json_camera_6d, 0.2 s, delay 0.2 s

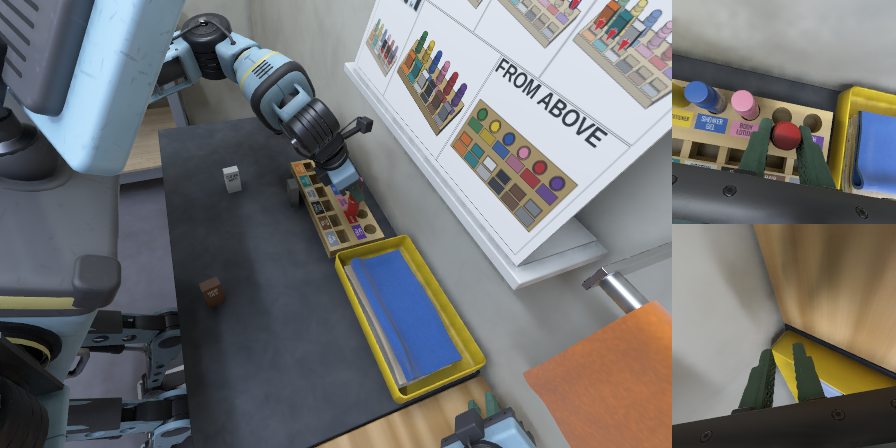R 229 284 540, 35 -11 93, -72 60 34, 20. L 43 -71 752, 39 45 80, 35 73 -58, 26. Base. Camera 1440, 9 -64 -77
{"right": {"position": [0.229, 0.284, 0.540], "rotation": [0.597, 0.791, -0.134, -0.722, 0.602, 0.341], "gripper": 0.020}, "left": {"position": [0.043, -0.071, 0.752], "rotation": [0.852, -0.507, -0.132, 0.347, 0.734, -0.583], "gripper": 0.026}, "base": [0.000, 0.000, 0.000]}

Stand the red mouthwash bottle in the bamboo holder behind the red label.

{"right": {"position": [0.229, 0.284, 0.540], "rotation": [0.597, 0.791, -0.134, -0.722, 0.602, 0.341], "gripper": 0.020}, "left": {"position": [0.053, -0.072, 0.756], "rotation": [0.851, -0.507, -0.133, 0.347, 0.734, -0.584], "gripper": 0.021}, "base": [0.000, 0.000, 0.000]}
